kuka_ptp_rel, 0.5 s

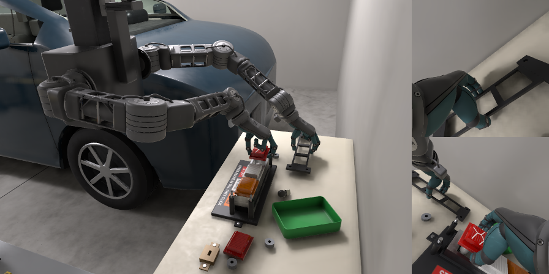R joints 88 13 -100 91 48 -75 88, 574 56 972, 4 0 -100, 100 0 4, 54, tips 15 12 124, 24 81 126, 6 81 125, -10 42 57. L joints 90 38 -118 71 66 -36 53, 708 280 887, 1 3 -100, -100 0 0, 53, tips 14 -12 125, 24 -80 125, 7 -80 126, -10 -43 56. Torso joints 371. Base. Camera 770 -866 1517, -36 82 -45, 93 37 -6

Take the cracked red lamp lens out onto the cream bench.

R: PTP_REL {A1 2.47, A2 11.96, A3 -0.84, A4 -0.83, A5 3.76, A6 8.34, A7 -10.62}
R: GRIP(38.4)
R: SET_thumb({thumb_x 0.0, thumb_y 4.0, thumb_z -0.7})
R: SET_index({index_x -0.8, index_y -3.5, index_z -0.7})
R: SET_middle({middle_x 0.0, middle_y -3.2, middle_z -0.6})
R: SET_ring({ring_x -1.0, ring_y 0.7, ring_z -0.9})
L: PTP_REL {A1 0.64, A2 0.26, A3 -0.15, A4 0.45, A5 0.41, A6 -0.32, A7 -0.24}
L: GRIP(38.2)
SET_torso({t1 -4.8})
